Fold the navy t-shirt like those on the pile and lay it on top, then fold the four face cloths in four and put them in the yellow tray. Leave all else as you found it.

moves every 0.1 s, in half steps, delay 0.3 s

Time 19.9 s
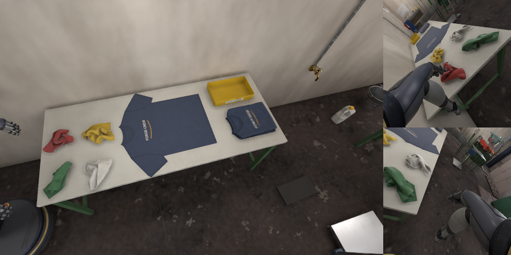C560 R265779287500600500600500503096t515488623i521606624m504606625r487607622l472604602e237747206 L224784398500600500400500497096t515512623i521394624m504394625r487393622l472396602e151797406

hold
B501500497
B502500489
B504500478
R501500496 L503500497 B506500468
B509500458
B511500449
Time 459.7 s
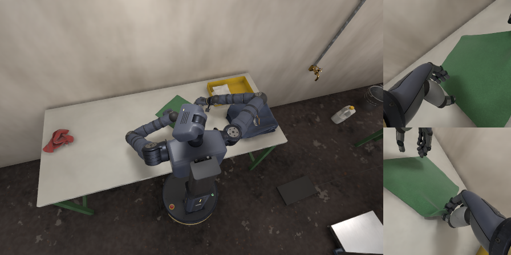C560 R526830488487599506412486545001t517541623i520557625m505557625r487552622l472555609e618745449 L473825460498600503544504410047t515484624i521422625m504422625r487421622l472420609e413799403

R510514502502484505500 L497504507501480503500m500499500l500499500
R509512499502486505500 L499502508500482500500e506488517
R507508498503488503500 L500502506500486500500e495472524
L495502502
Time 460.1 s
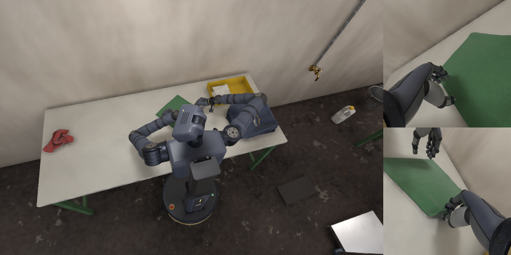C560 R528832488483598505407482533001t517541623i520557625m505557625r487552622l472555609e618746449 L472825462497600503557504418049t515485624i521421625m504421625r487421622l473419609e418801405

R500500500 L496500500500498500500
hold
hold
R503500497498498495500
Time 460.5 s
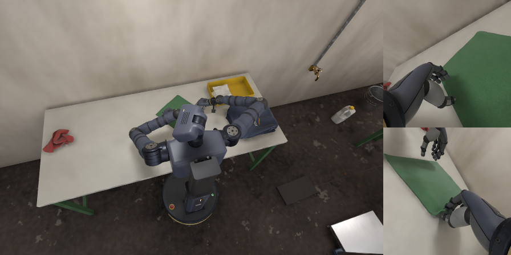C560 R529834488480598506406479527001t517541623i520557625m505557625r487552622l472555609e622754445 L472826463497600503564504423049t515485624i521421625m504421625r487421622l472418609e418798409

R508500497496496488500t500510496i500493497m500497499r500502500l500501500
R508500497497496486500t499498499i501501499m500504500r500508500l499507500
R507500498497498486500t498493501i501503500m499503501r500507499l500506500
R508500497497498486500t498483501i500512500m499512500r500517500l500513500
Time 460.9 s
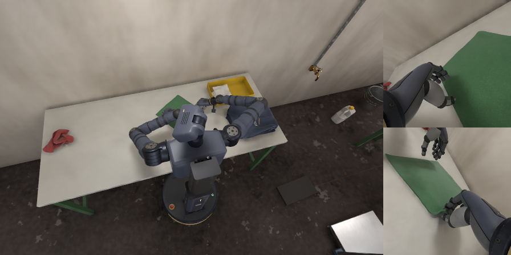C560 R530834488483598504405482526001t517541623i520557625m505557625r487552622l472555609e622754446 L472826463497600503564504423049t515485624i521421625m504421625r487421622l472418609e418798409

R508500497497498486500t498480501i500515500m500513500r500512500l500512500
R505500498497498490500t499487500i500511500m500510500r500510500
Rr500505500l501507500
R500500500
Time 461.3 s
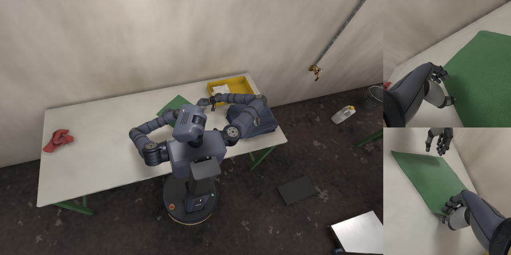C560 R532834487493600502403493524019t515531624i521564625m504565625r487564622l472565609e619750448 L472826463497600503564504423049t515485624i521421625m504421625r487421622l472418609e418798409

hold
hold
R506502502
R512502502501498498500
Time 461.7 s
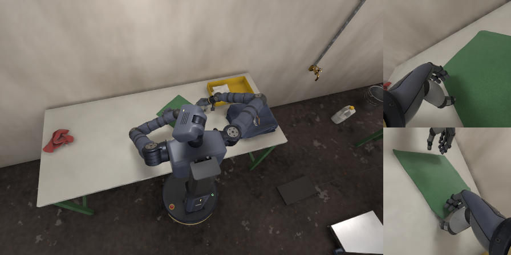C560 R532834487496600501403496524036t515521624i521572625m504572625r487572622l472574609e618748449 L472826463497600503564504423049t515485624i521421625m504421625r487421622l472418609e418798409

R518502505499498497500
R523502507499496497500
R528502506500496496500
R532502506500498496500
R534500506499498497500
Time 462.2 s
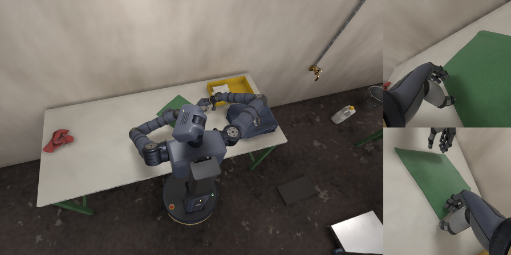C560 R535834488497600501403497523036t515521624i521572625m504572625r487572622l473574609e619749448 L472826463497600503564504423049t515485624i521421625m504421625r487421622l472418609e418798409

R534498506r500501500l500501500
R526494505500502500500
R511490504m500501500r500501500
R501484503500504500500
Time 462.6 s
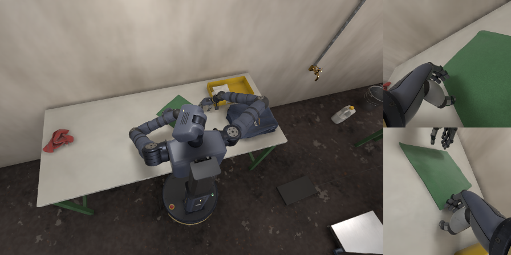C560 R542835489500600500402500520036t515521624i521572625m504572625r487572622l473574609e622750445 L472826463497600503564504423049t515485624i521421625m504421625r487421622l472418609e418798409

R494480504500504500500t500499500i500501500m500502500r500501500l500501500
R492474505500504500500m500501500
R487470506501504503500i500502500m500501500r500501500l500502500
R483468506501506503500t501499500r500501500l500501500
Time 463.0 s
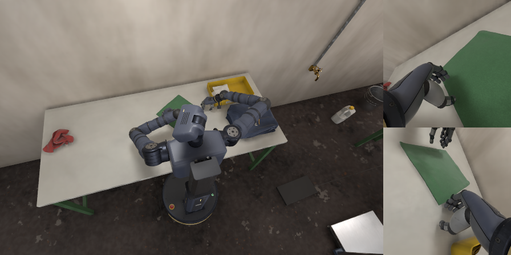C560 R545833490500600500403500522036t515521624i521572625m504572625r487573622l472575609e625750443 L472826463497600503564504423049t515485624i521421625m504421625r487421622l472418609e418798409

R480468507
R481472506500502500500e490484509
R486480503500502500500e493486506
R493490502e497494503
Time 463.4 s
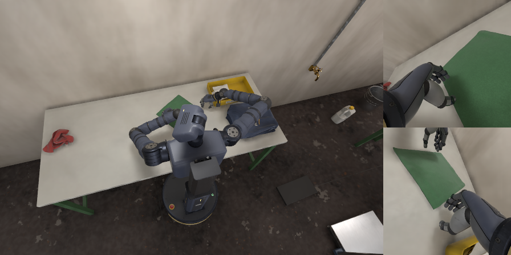C560 R542826491498600500403498526039t515520624i521574625m504574625r487574622l472576609e625748443 L472826463497600503564504423049t515485624i521421625m504421625r487421622l472418609e418798409

Re500498500
hold
hold
R490498503500502500500t500499500m500501500r500501500l500501500
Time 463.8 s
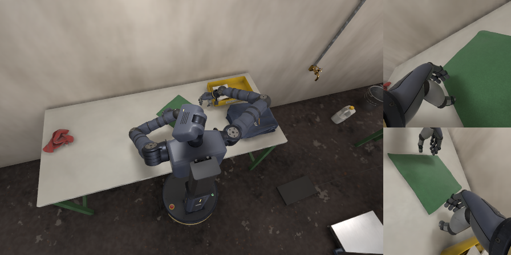C560 R539822492498600501404498527039t515520624i521574625m504574625r487575622l472576609e623746444 L472826463497600503564504423049t515485624i521421625m504421625r487421622l472418609e418797408

R479498505500504500500t500498500i500501500m500502500
R469500508499504502500 L502500501500502500500
R460500510499506502500t500498500i500502500m500502500r500502500l500502500
R453500512500508500500 L503500499500502500500
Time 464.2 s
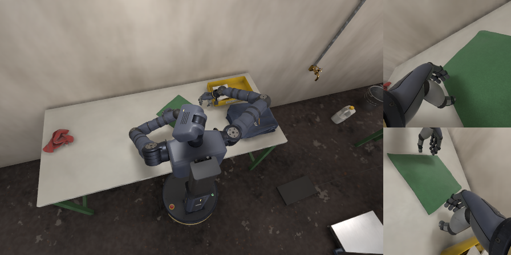C560 R539822493498600501404498528039t515520624i521574625m504574625r487575622l472577609e623745445 L472826463497600503564504423049t515485624i521421625m504421625r487421622l472418609e418798409

R448500512502508501500t500498500i500502500r500502500l500502500e458486531 L503500499500502500500
R446498512501508503500m500501500e460482527 L502500501500502500500
R447498510501508503500m500502500r500502500l500502500e455484528 L502500501500502500500
R444502511502508501500i500501500l500501500 L504500501500502500500
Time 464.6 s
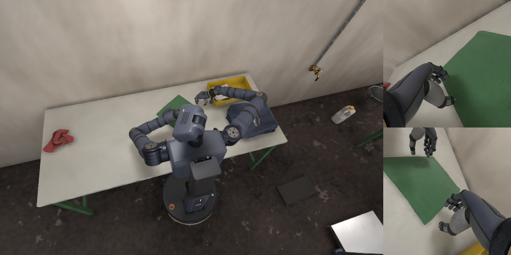C560 R530822495498600500405498532044t515518624i521576625m504576625r487577622l472579609e617744450 L472826463497600503563504423049t515485624i521421625m504421625r487421622l472418609e418797409

R442504512502508501500t500498500i500501500l500501500 L506500500
R440510511499510502500i500501500l500501500e449508528 L504502500500502500500
R441516508499510502500i500502500m500501500r500501500l500502500e452518525 L504504501
R455522506502508501500e459510519 L504506501500502500500
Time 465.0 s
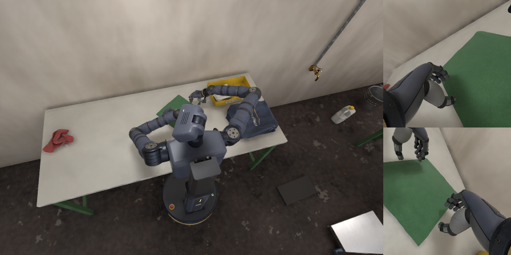C560 R518822497497600501407497538046t515516624i521577625m504578625r487578622l472580609e606741456 L473826463497600503562504421049t515485624i521421625m504421625r487421622l472418609e418798409

R471526504502506501500 L504510500
R487532501 L503520499501502498500e494502493
R498536499500502500500 L500532500
R502534501 L498536499
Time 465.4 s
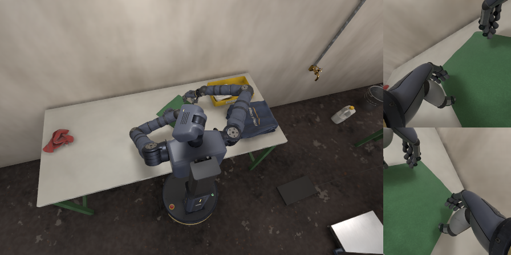C560 R506826499496600501410496544049t515515624i521579625m504579625r487579622l472582609e596743461 L474827463497600503561504421049t515485624i521421625m504421625r487421622l472418609e419798409

R500528500 L500530500
R500516500 L500516500
hold
L501500498
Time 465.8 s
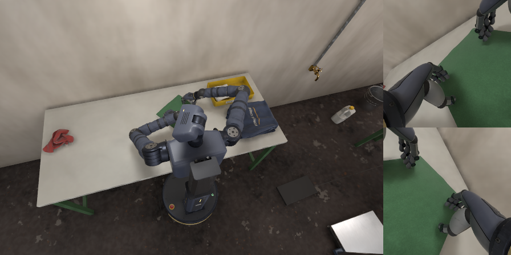C560 R504833500496600501411496546050t515515624i521579625m504579625r487579622l472582609e592746463 L474833463498600503560504420049t515485624i521421625m504421625r487421622l472418609e418799407

hold
L500500500
R500502500 L500502500
R500506500 L500506500
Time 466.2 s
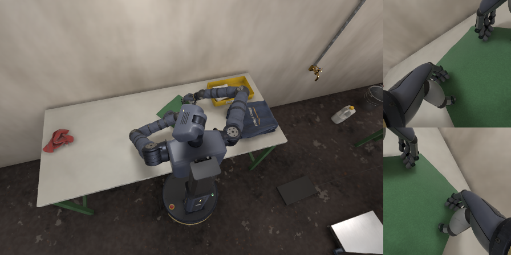C560 R504835500496600501411496546050t515515624i521579625m504579625r487579622l472582609e592748463 L474835463498600503560504420049t515485624i521421625m504421625r487421622l472418609e418800406

R498508499 L500510500
R498508499 L499510502
R500508500 L500510500
R500508500t501500501 Lt501500500
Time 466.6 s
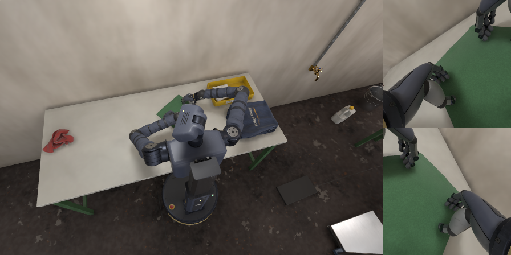C560 R504836500496600501411496546050t515515624i521579625m504579625r487579622l472582609e592748463 L474836463498600503560504420049t515485624i521421625m504421625r487421622l472418609e418800406

L498510499499500502500
Lt502501500
R502510501
Rt501503500i500497500m500497500r500498500l500497500 Lt501498501i500502500m500503500r500502500l500503500
R502508501t501507499m500498500r500494500l500494500 Lt501494500i500503500m500502500r500506500l500506500
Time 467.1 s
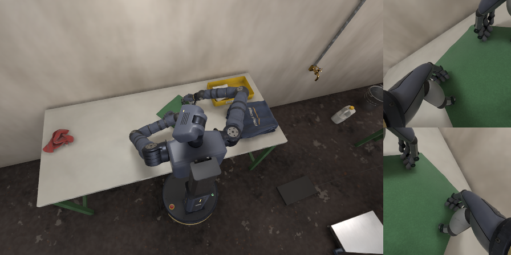C560 R504836500496600502411496546050t514514624i521579625m504579625r487579622l472582609e591748463 L474836463498600503560504420049t514485624i521421625m504420625r487421622l472418609e418801406

Rt501513498i500494499m500497499 Lt501487499i500507499m500504499
Rt502519497i500491499m500496499r500495500l500495500 L499510502t502481497i499509499m500505499r500505500l500504500
Rm500495499r500497500l500496500 Li499508499m500505499r500503500l500503500
Rt501511498i500493499m500494499r500496500l500496500 Lt501488498i500507500m500505500r500504500l500504500
R502506501t500504500m500495500r500495500l500495500 Lt500497500m500504500r500505500l500505500
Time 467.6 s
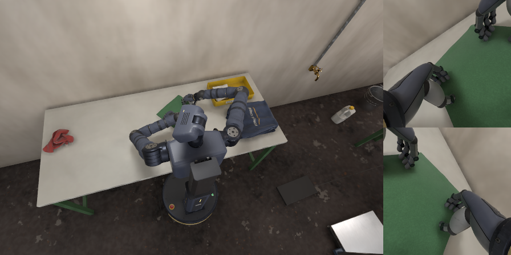C560 R504836499496600502411496546039t515522623i521575625m504577625r487574622l472577609e591748463 L474836463498600503560504420040t515479624i521426625m504423625r487426622l472424609e418801406

R502506501t500499501i500498500r500495500l500495500 Lt500502501i500503500r500505500l500505500
R502506501t499495502r500496500 L501508498t499504502m500503500r500505500l500505500
R502508501i500500501m500499501r500496500l501497500 Lt499505502i500501500r500504500l500504500
Rt499494502 L499510497t499505502
